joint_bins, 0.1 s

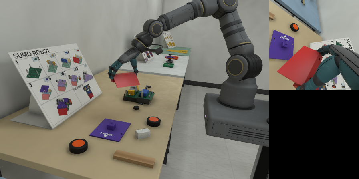R joints 45 26 70 108 -30 27 -15, 510 155 180, 15 -14 -98, 66 75 0, 81, tips 14 -13 101, 18 95 100, 3 95 102. Torso joints 497. Base. Camera 263 868 378, 26 -91 -32, -96 -29 5

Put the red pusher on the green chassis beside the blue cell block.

149 148 142 128 128 141 95 253 128 128 128 128 128 128 128 128 128 128 128 128 128
